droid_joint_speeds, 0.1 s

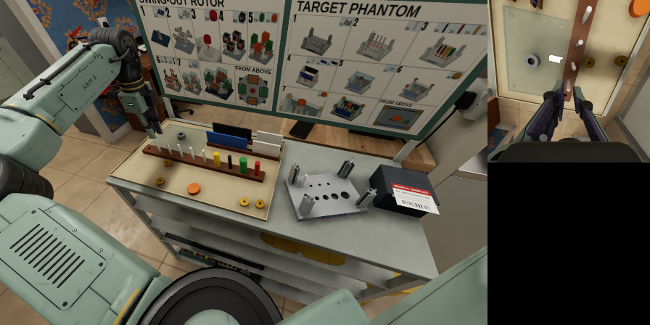R joints -46 105 81 80 -103 -101 82, 795 49 968, 0 0 -100, -88 47 0, 16. Torso joints 618. Base. Head -23 47. Camera 229 -31 1347, 63 -27 -73, -39 -92 0

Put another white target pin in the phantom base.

[-0.02, -0.06, 0.03, 0.06, 0.05, 0.05, -0.02, 0.87, -0.001, 0.000, 0.000, 0.00, 0.00, 0.00]
